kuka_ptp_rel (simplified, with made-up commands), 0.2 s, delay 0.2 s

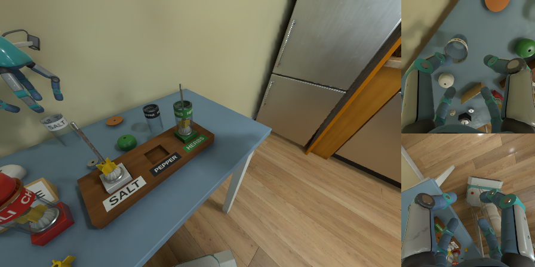R joints 77 110 -70 132 -71 84 76, 296 -414 1125, -1 0 -100, -80 59 1, 49, tips 0 -31 123, 32 0 123, 0 31 123, -32 0 123. L joints 82 56 -91 82 -83 72 -18, 525 300 974, -1 0 -100, 52 -85 0, 64, tips 0 39 123, 39 0 123, 0 -38 123, -39 0 123. Torso joints 530. Base. Head -13 42. Camera 158 -18 1130, 73 -16 -67, -22 -98 0

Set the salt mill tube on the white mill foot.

R: GRIP(49.8)
L: PTP_REL {A1 -0.78, A2 -0.82, A3 -0.07, A4 -1.78, A5 -0.07, A6 -0.55, A7 -1.10}
